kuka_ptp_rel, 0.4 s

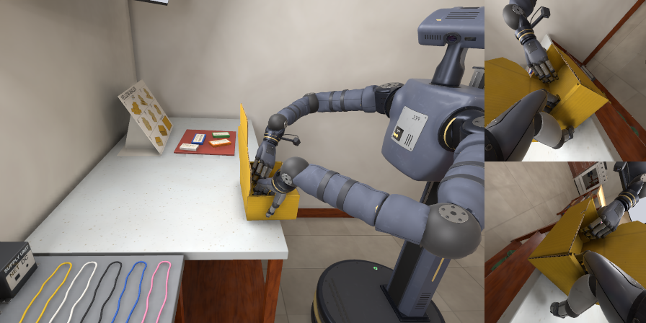R joints 71 44 -83 100 77 -46 -44, 570 -105 824, 44 -7 -90, 0 100 -8, 72, tips 15 3 124, 21 91 126, 4 90 125, -13 91 122, -27 93 108. L joints 67 45 -75 95 91 -53 -49, 559 117 832, 25 -1 -97, -5 100 -2, 25, tips 16 -31 123, 20 -72 125, 4 -70 125, -12 -74 122, -28 -69 109. Torso joints 616. Base. Camera 685 814 1326, -5 -90 -43, -100 4 4

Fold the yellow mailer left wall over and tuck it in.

R: PTP_REL {A1 -0.01, A2 0.53, A3 0.66, A4 0.64, A5 0.62, A6 0.58, A7 -0.18}
R: GRIP(70.9)
L: PTP_REL {A1 -0.06, A2 0.13, A3 0.05, A4 0.39, A5 -0.15, A6 0.15, A7 0.16}
L: GRIP(9.6)
L: SET_thumb({thumb_x 1.0, thumb_y -6.3, thumb_z -1.4})
L: SET_index({index_x 0.0, index_y 3.7, index_z -0.3})
L: SET_middle({middle_x -0.1, middle_y 3.2, middle_z 0.1})
L: SET_ring({ring_x 0.0, ring_y 2.1, ring_z 0.0})
L: SET_little({little_x -0.1, little_y 2.4, little_z 0.0})
